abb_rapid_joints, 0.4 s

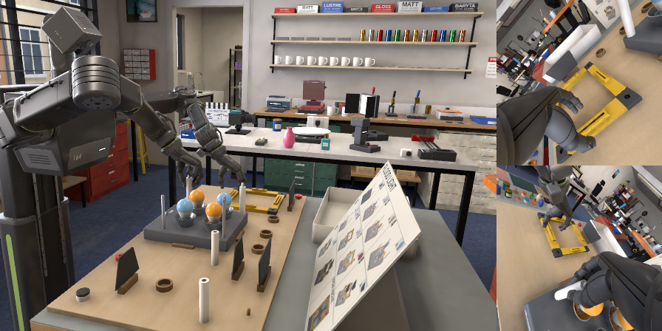R joints 115 15 -116 121 61 -56 89, 426 55 124, 1 -3 -100, 86 50 -1, 10, tips 14 26 105, 20 47 105, 6 49 105, -8 36 47, -19 35 43. L joints 104 65 -122 122 47 -54 74, 499 255 58, 0 0 -100, -100 2 0, 50, tips 12 -8 104, 20 -70 105, 5 -70 105, -8 -34 56, -18 -32 50. Torso joints 734. Base. Camera 860 -964 476, -23 94 -26, 97 25 3
T_ROB_R: MoveAbsJ [115.3,14.8,-115.7,121.1,60.9,-56.1,89.0], vmax, fine, tool0;
T_ROB_R: g_MoveTo 9.7;
T_ROB_R: Set_thumb [14.2,25.9,104.7];
T_ROB_R: Set_index [19.8,47.0,105.2];
T_ROB_R: Set_middle [5.8,49.4,104.8];
T_ROB_R: Set_ring [-8.5,36.0,46.8];
T_ROB_R: Set_little [-18.7,35.0,43.0];
T_ROB_L: MoveAbsJ [104.2,64.9,-122.3,121.6,46.8,-53.6,73.6], vmax, fine, tool0;
T_ROB_L: g_MoveTo 49.7;
T_ROB_L: Set_thumb [12.4,-8.1,104.4];
T_ROB_L: Set_index [20.2,-70.4,105.3];
T_ROB_L: Set_middle [5.4,-70.4,105.2];
T_ROB_L: Set_ring [-8.1,-33.7,55.6];
T_ROB_L: Set_little [-17.9,-32.5,49.9];
Set_torso [734.1];
Set_base [0.0,0.0,0.0];

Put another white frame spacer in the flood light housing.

T_ROB_R: MoveAbsJ [114.9,14.8,-115.9,121.1,60.2,-56.1,89.3], vmax, fine, tool0;
T_ROB_R: g_MoveTo 0.0;
T_ROB_R: Set_thumb [12.2,35.0,102.6];
T_ROB_R: Set_index [19.0,43.6,103.6];
T_ROB_R: Set_middle [5.3,43.3,102.0];
T_ROB_R: Set_ring [-8.5,36.0,46.5];
T_ROB_R: Set_little [-17.9,34.6,43.8];
T_ROB_L: g_MoveTo 49.5;
T_ROB_L: Set_thumb [12.5,-7.9,104.6];
T_ROB_L: Set_index [20.2,-70.3,105.3];
T_ROB_L: Set_middle [5.4,-70.2,105.2];
T_ROB_L: Set_ring [-8.4,-34.0,54.8];
T_ROB_L: Set_little [-17.7,-32.5,50.0];
